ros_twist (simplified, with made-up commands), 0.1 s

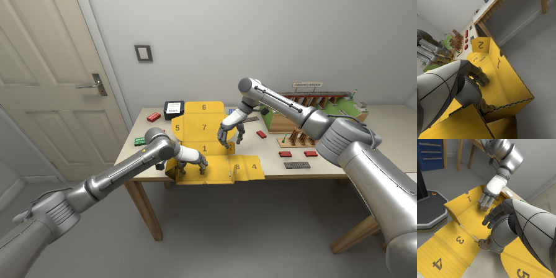R 696 -120 964, -12 -10 -99, -22 97 -7, 36, tips 14 24 134, 25 77 136, 6 77 135, -11 77 131. L 619 55 869, 11 -1 -99, -10 99 -2, 59, tips 13 -13 133, 25 -89 135, 6 -88 135, -11 -89 131. Base. Camera 140 -2 1480, 75 -2 -66, -2 -100 0

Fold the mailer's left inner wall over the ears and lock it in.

right_twist: {linear: {x: 0.062, y: -0.002, z: -0.078}, angular: {x: 0.00, y: 0.00, z: 0.00}}
right_gripper: {position: 0.036}
right_thumb: {thumb_x: 0.000, thumb_y: 0.000, thumb_z: 0.000}
right_index: {index_x: 0.000, index_y: 0.000, index_z: 0.000}
right_middle: {middle_x: 0.000, middle_y: 0.000, middle_z: 0.000}
right_ring: {ring_x: 0.000, ring_y: 0.000, ring_z: 0.000}
left_twist: {linear: {x: 0.000, y: 0.000, z: 0.000}, angular: {x: 0.00, y: 0.00, z: 0.00}}
left_gripper: {position: 0.057}
left_thumb: {thumb_x: 0.000, thumb_y: 0.000, thumb_z: 0.000}
left_index: {index_x: 0.000, index_y: 0.000, index_z: 0.000}
left_middle: {middle_x: 0.000, middle_y: 0.000, middle_z: 0.000}
left_ring: {ring_x: 0.000, ring_y: 0.000, ring_z: 0.000}
cmd_vel: {linear: {x: 0.000, y: 0.000}, angular: {z: 0.00}}
